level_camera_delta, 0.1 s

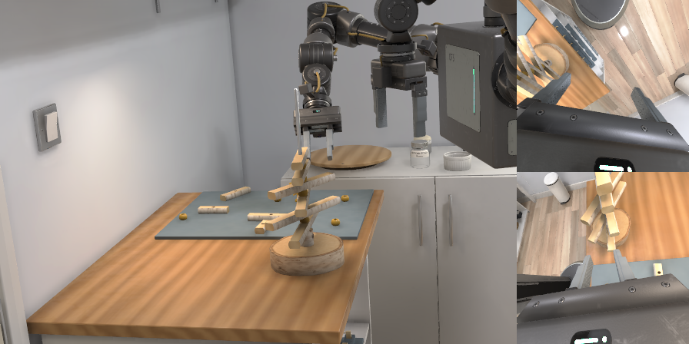R 107 414 1781, -7 71 -71, -99 3 12, 39. L 238 289 1433, 0 100 0, 42 1 -91, 110. Base. Camera 611, -2 24 97, 100 8 0

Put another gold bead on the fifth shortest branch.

R515547526500499501500 L500500500 B500500500
